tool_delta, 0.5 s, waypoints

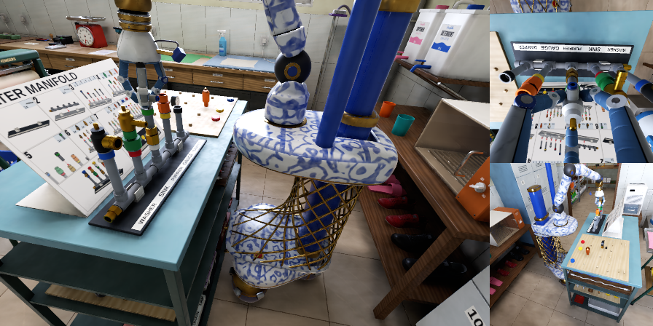R -230 203 536, -7 100 2, -64 -3 -77, 23, tips 0 -17 144, 17 12 144, -17 11 145. Base. Camera 1235, 3 58 82, 100 -6 0

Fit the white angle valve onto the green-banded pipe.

R499500504500499500499t500529482i464476471m538477467 B501501499
